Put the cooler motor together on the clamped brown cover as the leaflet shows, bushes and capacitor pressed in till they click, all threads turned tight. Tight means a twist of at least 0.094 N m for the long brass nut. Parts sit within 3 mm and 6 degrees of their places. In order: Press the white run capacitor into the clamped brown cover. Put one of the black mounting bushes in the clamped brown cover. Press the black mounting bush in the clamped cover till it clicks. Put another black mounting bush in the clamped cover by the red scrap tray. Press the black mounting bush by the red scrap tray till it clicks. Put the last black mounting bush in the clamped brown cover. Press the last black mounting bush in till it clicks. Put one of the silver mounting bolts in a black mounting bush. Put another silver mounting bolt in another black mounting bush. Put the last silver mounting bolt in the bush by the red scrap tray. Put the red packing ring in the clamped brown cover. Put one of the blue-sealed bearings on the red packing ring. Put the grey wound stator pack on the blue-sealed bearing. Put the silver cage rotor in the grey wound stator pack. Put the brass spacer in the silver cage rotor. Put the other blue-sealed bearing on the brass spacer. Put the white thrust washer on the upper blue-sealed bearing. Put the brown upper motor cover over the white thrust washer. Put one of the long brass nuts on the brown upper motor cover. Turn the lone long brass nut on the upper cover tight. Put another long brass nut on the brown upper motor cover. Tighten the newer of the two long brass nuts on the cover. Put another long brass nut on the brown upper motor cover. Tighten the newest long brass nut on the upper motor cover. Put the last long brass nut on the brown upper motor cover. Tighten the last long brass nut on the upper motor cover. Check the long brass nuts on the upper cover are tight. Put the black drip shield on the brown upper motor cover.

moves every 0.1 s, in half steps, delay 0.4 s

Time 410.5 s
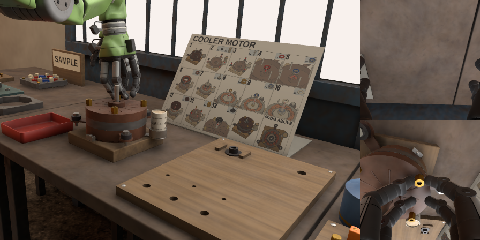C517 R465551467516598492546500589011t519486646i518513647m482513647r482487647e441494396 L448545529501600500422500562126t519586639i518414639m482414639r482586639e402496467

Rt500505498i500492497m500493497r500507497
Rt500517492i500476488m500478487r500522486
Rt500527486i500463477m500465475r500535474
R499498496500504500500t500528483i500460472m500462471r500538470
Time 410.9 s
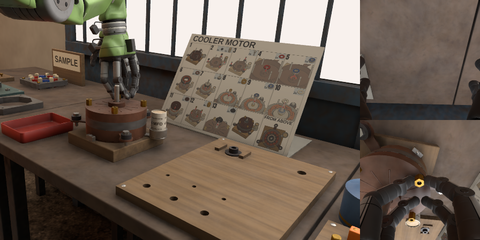C517 R465551467516598492546500589012t519486646i518513647m482508647r482493647e441494396 L448545529501600500422500562126t519586639i518414639m482414639r482586639e402496467

R498498493500526500500t500528483r500537471
R498498493499544502500
R498498493499534502500t500527484
Ri500460473
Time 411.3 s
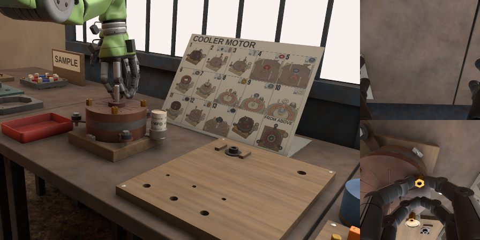C517 R465552467516598492547500588006t518489645i518511646m482505645r482496645e441494396 L448545529501600500422500562126t519586639i518414639m482414639r482586639e402496467

hold
hold
R501496498t501515493i500478489m500479488r500521488
R501494498t500499500i500499500m500499500r500501500
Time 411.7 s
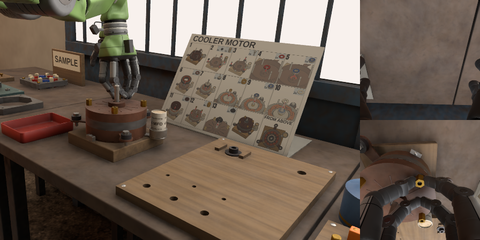C517 R465552466513598488565501576006t517489645i518511645m482505645r482496645e441492398 L448545529501600500422501562126t519586639i518414639m482414639r482586639e402496467

R501490498i500501500m500501500r500499500
R501484498t500499500i500501500m500501500r500499500
R503466497t500499499i500501499m500501499r500499499
R512452491t500499499i500502499m500502499r500498499
R544456477t500492500i500509500m500512500r500487500
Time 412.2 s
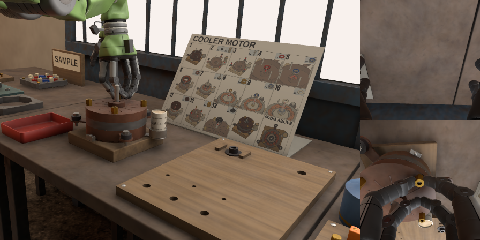C517 R465552466513598488565501576008t518487646i518512646m482506646r482495646e441491398 L448545529501600500422500562126t519586639i518414639m482414639r482586639e402496467

R580474460498500499500t501491501i500509501m500514501r500485501
R602498451497500497500t501494501i500507501e536514483 Le501498503
R607516448497500497500m500506501
R610524447497500497500
